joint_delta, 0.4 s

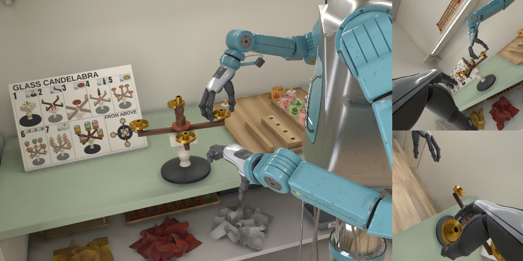R joints 14 47 -18 122 59 -72 -10, 392 -225 189, -2 1 -100, 69 73 -1, 67, tips 16 6 125, 24 88 126, 6 88 125. L joints -24 29 -13 133 45 -32 -28, 325 113 173, 39 -37 -84, -62 57 -54, 96, tips 15 12 123, 21 -106 124, 4 -106 125. Torso joints 418. Base. Camera 171 1050 763, 21 -87 -44, -98 -19 -8

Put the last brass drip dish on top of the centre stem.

R522509508519518474520501t500500500i500500500m500501500
